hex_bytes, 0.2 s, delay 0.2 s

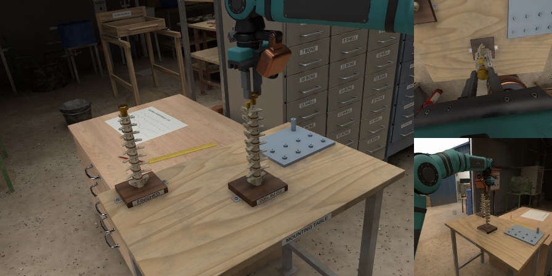R 86 302 876, 0 100 0, 79 0 61, 25. Camera 605, -4 43 90, 99 10 0

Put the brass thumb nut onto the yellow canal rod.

801802810800800801FF3
